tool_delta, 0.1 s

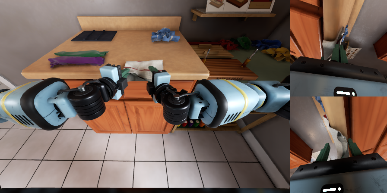R 27 260 350, -28 17 95, 0 98 -18, 58. L -78 238 346, 32 20 93, 1 -98 20, 2. Base. Head 0 49. Camera 1157, 0 75 66, 100 0 0

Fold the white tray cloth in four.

R499499494501500499501 L499500498500500500498 B499500500 E501500
